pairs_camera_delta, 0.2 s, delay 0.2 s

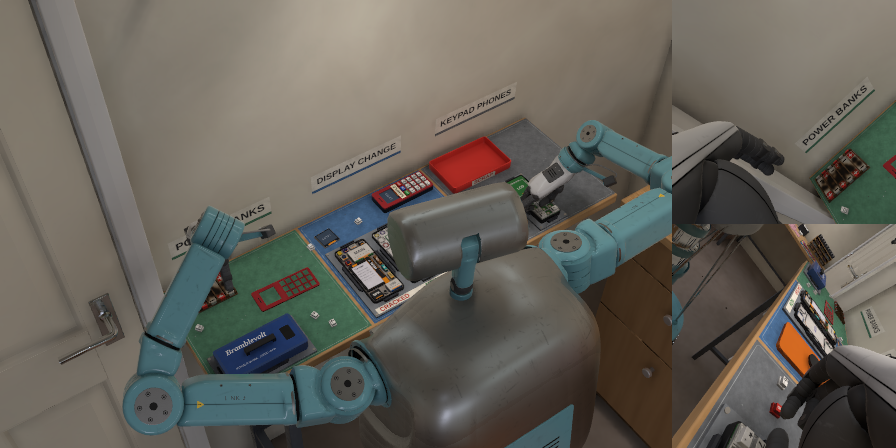R 462 -39 2042, -10 53 84, -91 30 -29, 4, tips 18 33 107, 18 61 108, 7 43 73. L -223 73 1598, 4 67 74, 53 61 -58, 96, tips 15 12 123, 21 -106 124, 4 -106 125. Base. Camera 1551, -4 -67 -74

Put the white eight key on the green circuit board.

R: position x=-86 y=-8 z=-2 rotation rx=-1.7 ry=+10.7 rz=+10.5 grip=+1 thumb thumb_x=+0 thumb_y=+0 thumb_z=+0 index index_x=+0 index_y=+0 index_z=+0 middle middle_x=+0 middle_y=+1 middle_z=+1 | L: position x=+0 y=+0 z=+0 | base forward=+0 left=+0 turn_left=+0.0
